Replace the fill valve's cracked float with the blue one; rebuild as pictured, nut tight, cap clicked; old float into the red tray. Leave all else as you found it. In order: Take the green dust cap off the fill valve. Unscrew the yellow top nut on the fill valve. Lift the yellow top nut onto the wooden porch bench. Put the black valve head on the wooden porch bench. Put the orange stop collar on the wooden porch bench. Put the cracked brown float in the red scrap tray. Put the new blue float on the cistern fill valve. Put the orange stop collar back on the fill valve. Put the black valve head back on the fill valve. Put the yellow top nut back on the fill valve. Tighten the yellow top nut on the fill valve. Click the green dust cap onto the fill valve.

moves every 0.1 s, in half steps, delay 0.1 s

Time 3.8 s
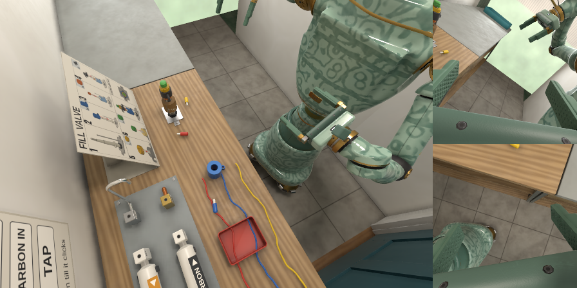C562 R511612443473590466417496556110e538605520 L556613346443507582574461555110e643653315

hold
B501499498
B505497492
B510493483
B515489475
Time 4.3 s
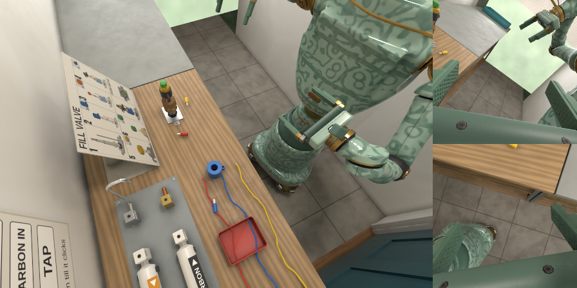C562 R510612445472590467418496558110e538605520 L554613347444507582575461554110e641653315

L497500502 B519486468
R498500501 B523484462
B526481457
B528479453
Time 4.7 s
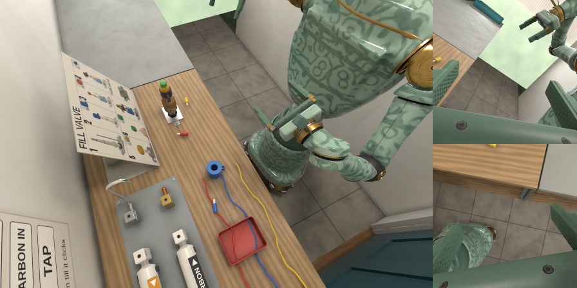C562 R502612457469590470425496566110e538605528 L537613354452507588580461546110e623654314

B530478450
B530477449
B530478449
B529479452
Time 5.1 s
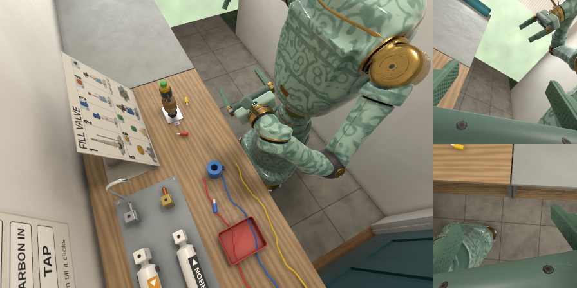C562 R494612475465590475435497576110e539605540 L512614369466507594585461534110e592653316

B527481456
B523483461
B520485467
B516488474
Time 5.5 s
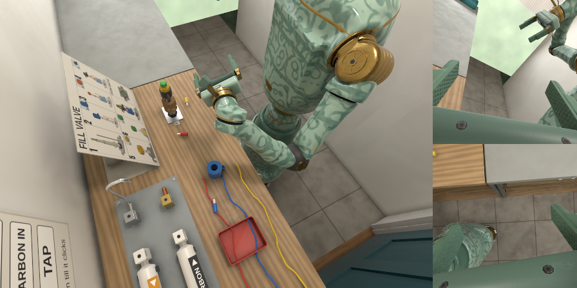C562 R488612492463590479445497583110e542605551 L494614384478507597589461523110e565653322

B511492482
B505496490
hold
hold
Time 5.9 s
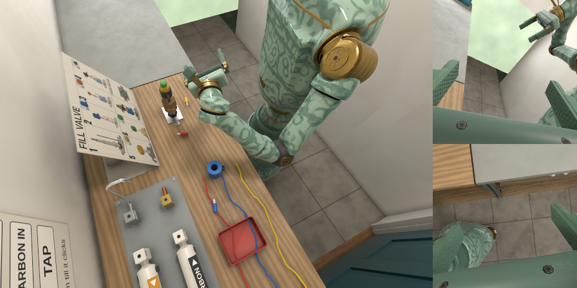C562 R487612498462590481449497586110e544605556 L487614390482507598590461519110e554653326

hold
hold
hold
hold
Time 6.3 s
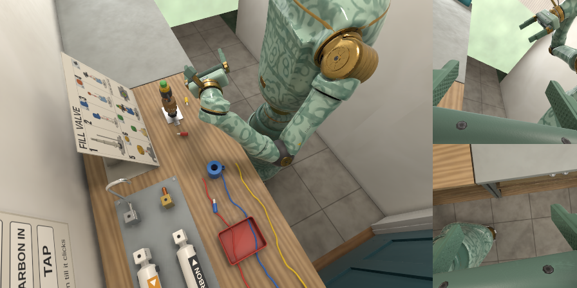C562 R487612498462590481449497586110e544605556 L488614390482507598590461519110e554654326

hold
L501496502501500502500
L500486504504502507500e496498498
L501472509507502512500e494494494
L503458512511502517500e492490491
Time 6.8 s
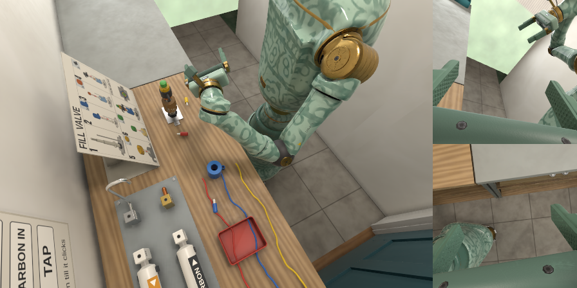C562 R487612498462590481449497586110e544605556 L488612391482505598591462518110e554653326

L504446514517502523500e489488490
L505434516522504527500e486486490
L505422516525502529500e483482487
L507412515530500528500e483478485
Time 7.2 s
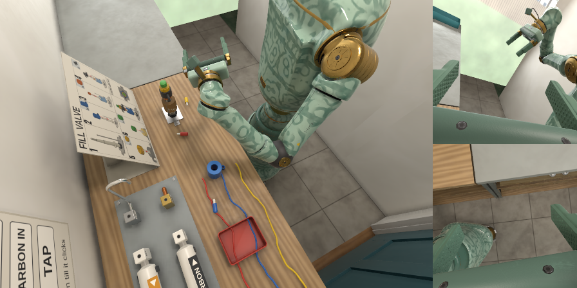C562 R487612498462590481449497586110e544605556 L488601393485492598596475513110e551651324

L507404512534498528500e480476484
L504398507537494524500e480474484
L498398501539490520500e479472482
L490402495540486515500e481468481
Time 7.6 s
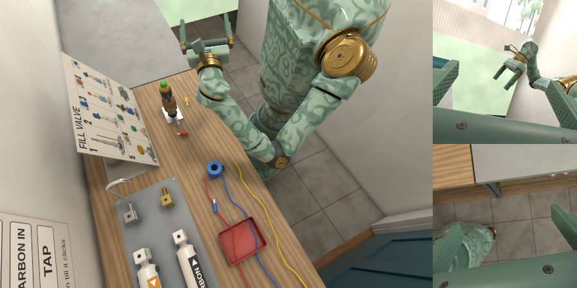C562 R487612498462590481449497586110e544605556 L489582396487467594599492511110e547645320

L477410491539482506500e481466481
L465422486536476496500e481464481
L451440486529472486500e482464478
L438460487522468479500e483462480
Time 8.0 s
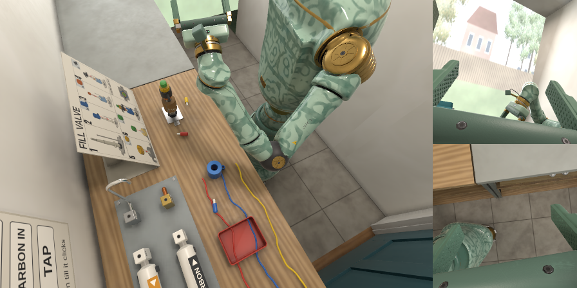C562 R487612498462590481449497586110e544605556 L484563395478443579597493522110e542638316

L429484488512464471500e484460479
L425510490504462465500e488458477
L428532491493462459500e491456478
L431556496479464456500e492454479
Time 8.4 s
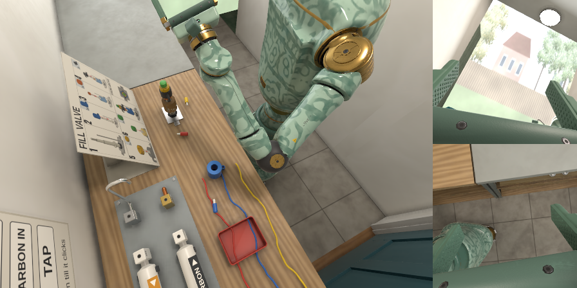C562 R487612498462590481449497586110e544605556 L470559392449443564586472543110e539629311

L441576497471466454500e493454478
L454592494464470454500e496456479
L470602490457474454500e497456481
L485606488451478455500e497456481
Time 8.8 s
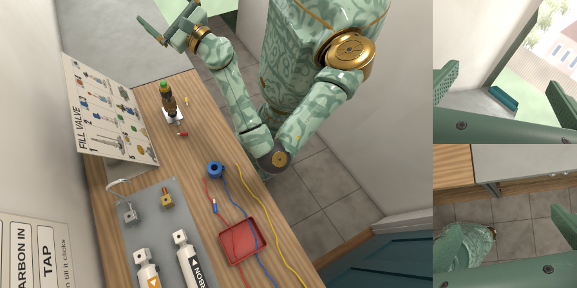C562 R487612498462590481449497586110e544605556 L458574391421475556561460568110e538621307

L498606482450484458500e498458482
L509600477449490461500e500462486
L519592474451494464500e501466487
L526580474454496468500e501468490
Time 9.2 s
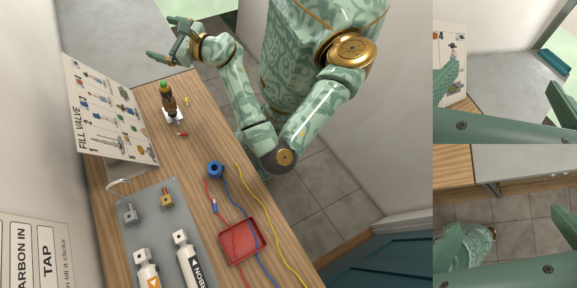C562 R487612498462590481449497586110e544605556 L457596388414519547541473587110e538613304

L526568474459498472500e498474494
L524554475466502476500e502478492
L522544479472502482500e501482494
L520530483479502485500e501486497
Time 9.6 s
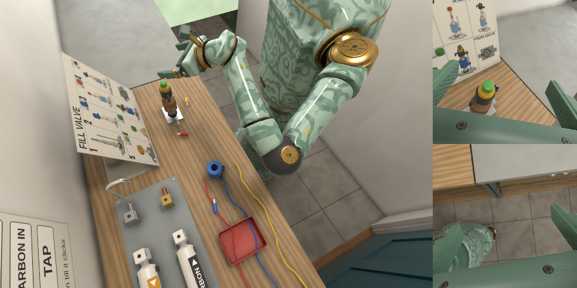C562 R487612498462590481449497586110e544605556 L462611382420548536537492593110e538608302

L514518489486502490500
L506508494494500494500
hold
hold
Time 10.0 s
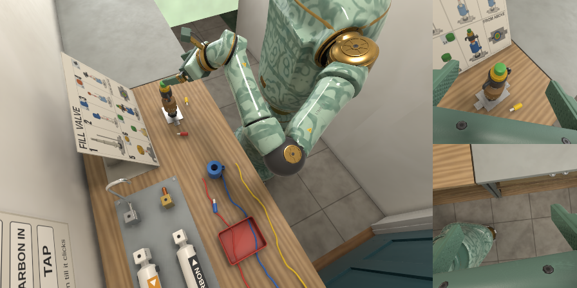C562 R487612498462590481449497586110e544605556 L465616379424557531537500593110e538606301

hold
hold
hold
L489518505498500501460
L473538510498500501460
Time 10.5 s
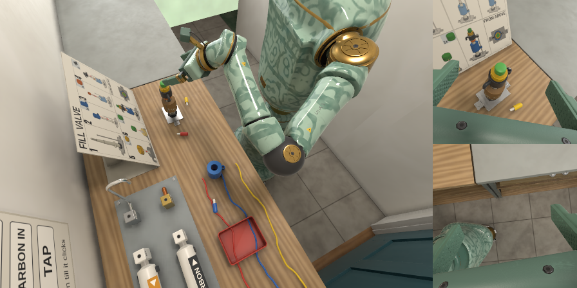C562 R487612498462590481449497586110e544605556 L464616380424558531537500593110e538606301

L460556516500500500460
L452562518500500500472
L454562517
L460554516501500502500
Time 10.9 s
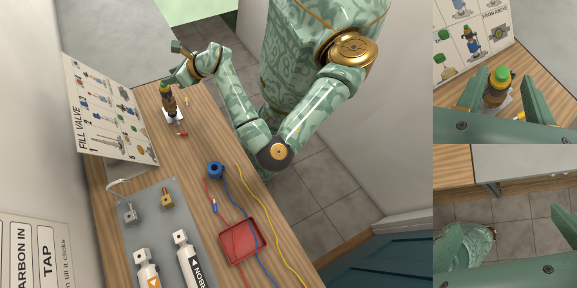C562 R487612498462590481449496586110e544605556 L456628383424558530537501593042e535612306

L468538513
L474524512
L484512505
hold
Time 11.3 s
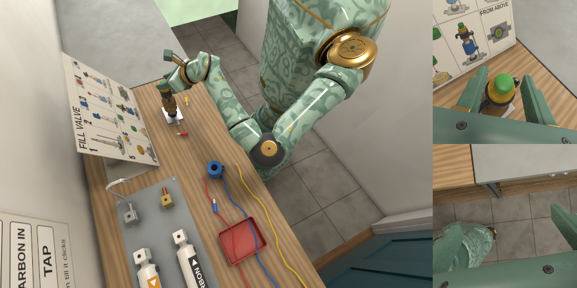C562 R487612498462590481449496586110e544605556 L449636386424558530538500593042e533618311

hold
hold
L500498500500500500460
L501500502500500500460
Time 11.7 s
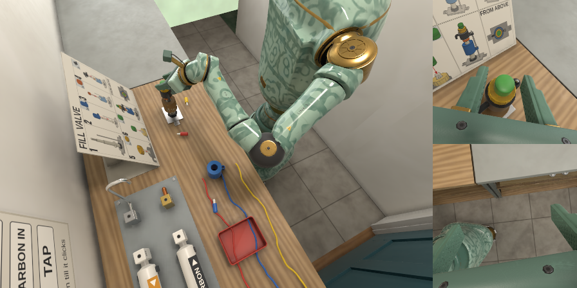C562 R487612498462590481449497586110e544605556 L449636385424557530537500593042e532618311

L501500502500500500460
L502500499500500500490
L502500499500500500490
L502500499500500500490
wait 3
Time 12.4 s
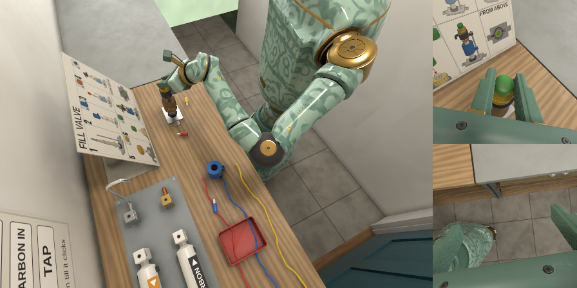C562 R487612498462590481449497586110e544605556 L449636386424557531538500593023e532618311

hold
L502486499
L505474504
L516462521
L528472544500502500500
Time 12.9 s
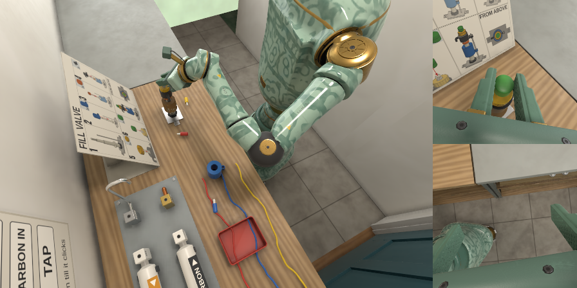C562 R487612498462590481449497586110e544605556 L449633386424558530537500593023e532616311

L538494568
L546524580
L543554572500502500500
L536576560
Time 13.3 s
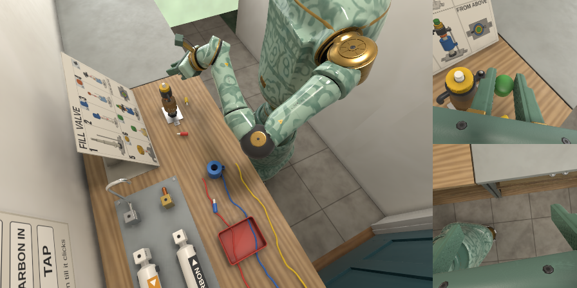C562 R487612498462590481449497586110e544605556 L458634400424557531538500592023e527618317

L529592550500504500500
L525598543
L525600539e524566530
L523600537502502499500e526564531
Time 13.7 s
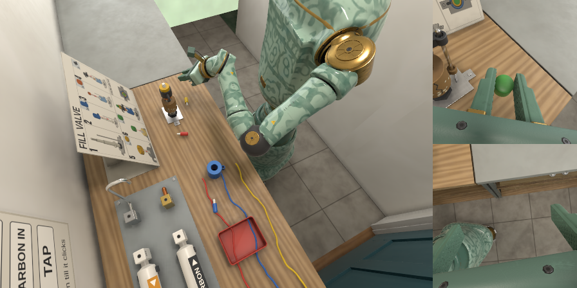C562 R487612498462590481449497586110e544605556 L464653411425558532540501592023e529630324

L522598536
L519594530500502500500
L514578522
L506558510
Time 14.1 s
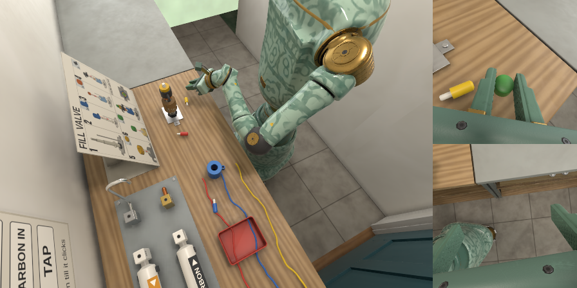C562 R487612498462590481449497586110e544605556 L468674418426558533541500591023e534642331

L504538502
L502524499
L502512499
hold
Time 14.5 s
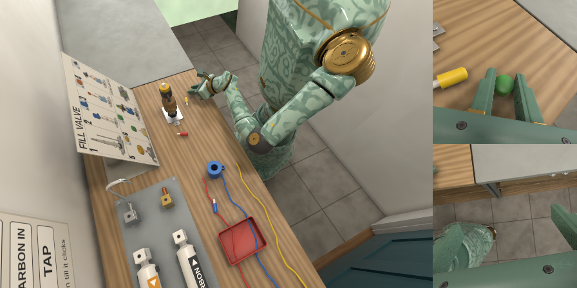C562 R488612498462590481449496586110e544605556 L469680419425557534542500591023e536645333

hold
L499504498
L499500498499500498519
hold
L499498498
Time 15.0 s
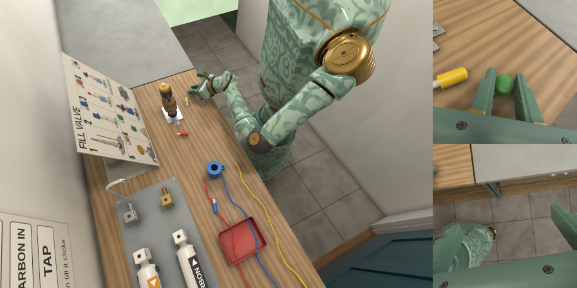C562 R487612498462590481449497586110e544605556 L469681419425557534542500591031e536645333

hold
L503494498
L513480494
L523460488499500498500
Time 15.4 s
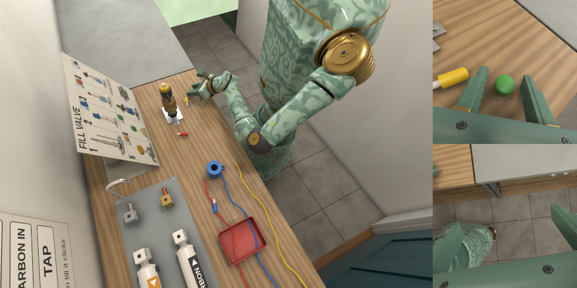C562 R487612498462590481449497586110e544605556 L469680418426558534542501591042e536645332

L518442479496500490500
L506430475493500481500
L492424472487500472500
L484424470484500467500
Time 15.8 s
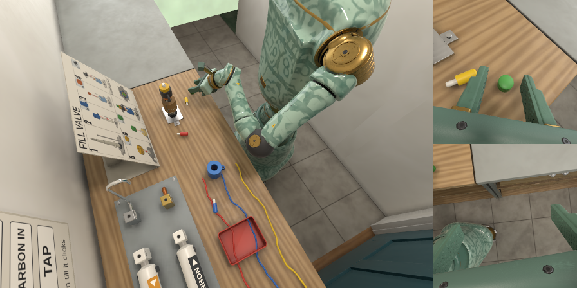C562 R488612498462590481449497586110e544605556 L472669415429563532542500591042e534640328

L482422471483500466500
L484422470485500465500
L482426468485500465500
L479430466485500465500
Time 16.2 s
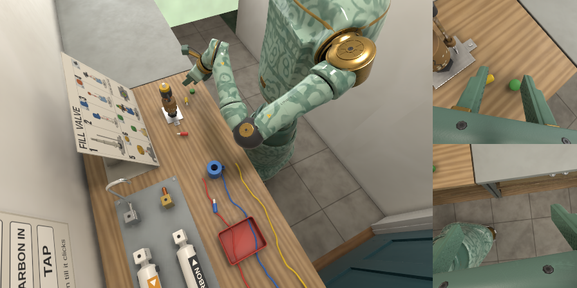C562 R487612498462590481449497586110e544605556 L468653408446581524541500591042e522623328

L477434463485500465500
L474442459483500466510
L469448455483500466500
L465456451486500466500
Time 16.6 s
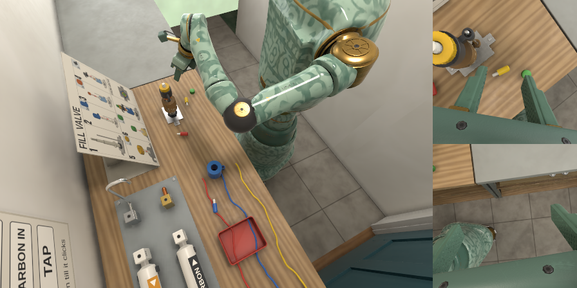C562 R487612498462590481449496586110e544605556 L463640400468594514542500591052e515605331

L460466445486500466500
L459474443485500469500
L466482453489500476500
L477492467492500484500
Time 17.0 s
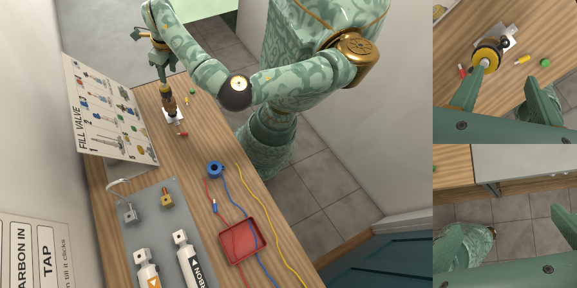C562 R487612498462590481449496586110e544605556 L454632389492600504542500591052e511592339

L489498483
hold
hold
hold
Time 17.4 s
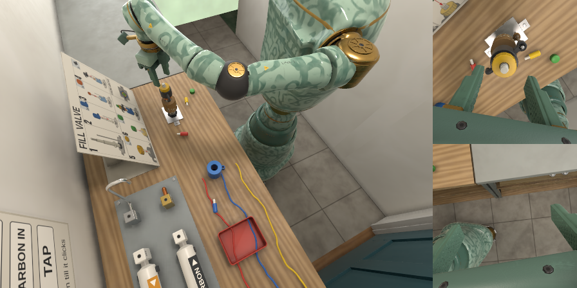C562 R487612498462590481449496586110e544605556 L451631385500600500542500591052e509590343

L499526498
L499550498
L499554498
L499542498
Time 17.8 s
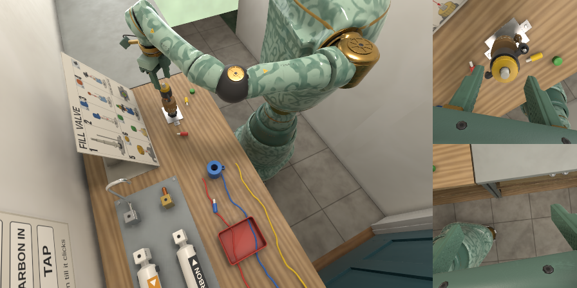C562 R487612498462590481449497586110e544605556 L451637385500600500542500591052e509593343

L502524499
hold
hold
hold
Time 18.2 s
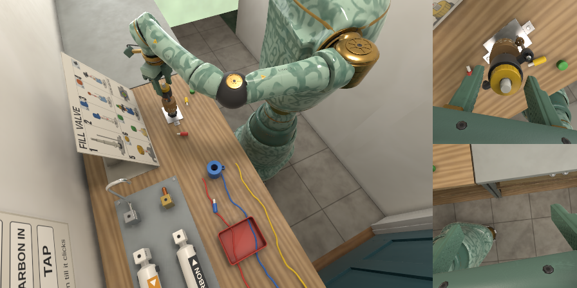C562 R487612498462590481449497586110e544605556 L451642384500600500542500591052e510597342

L500498500500498500460
L500500500499500498460
L501500502500500500460
hold
hold
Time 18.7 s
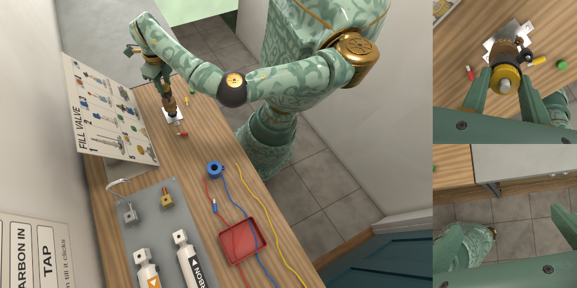C562 R487612498462590481449497586110e544605556 L451642385500600500542500591035e510597343

hold
L501500497500456500500
L502500499499414498500
L502500499499394498500
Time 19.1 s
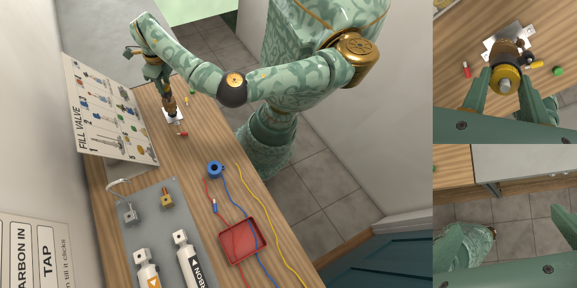C562 R487612498462590481449497586110e544605556 L451642385500600500522500598035e510596342

L502500499499394498500
L502500499502394499500
L502500499502394499500
L502500499502394499500
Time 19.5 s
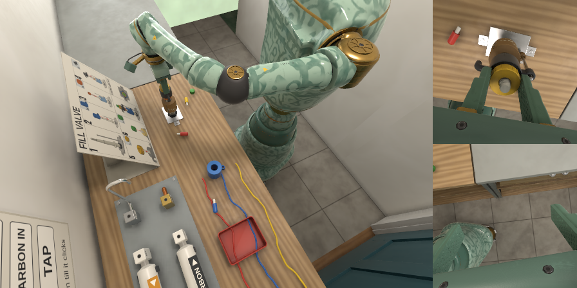C562 R487612498462590481449497586110e544605556 L451642385500600500447500585035e510592342

L500500500502394499500
L501500502502394499500
L501500502502394499500
L503500501502394499500e501472502
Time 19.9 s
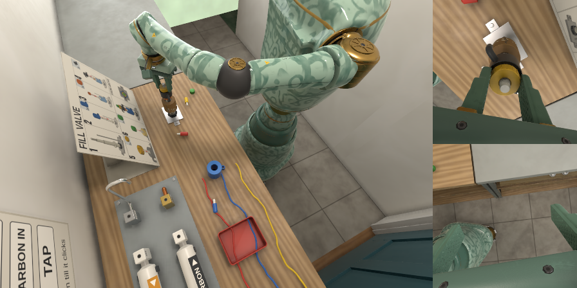C562 R487612498462590481449497586110e544605556 L451642385500600499403500523035e510587342

L503500501502394499500
L503500501502394499500
L501500502502394499500
L501502502502394499500
